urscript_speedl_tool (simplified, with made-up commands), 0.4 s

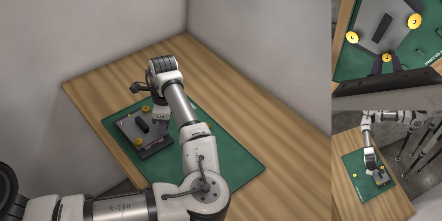R -3 766 650, 0 100 0, 12 0 99, 25. Base. Camera 819, 0 73 68, 100 -1 0

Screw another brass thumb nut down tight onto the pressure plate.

speedl(in_tool([0.000, 0.000, 0.000, 0.01, -0.01, 2.08]), a=5)
rq_move(212)
set_base([0.000, 0.000, 0.000])
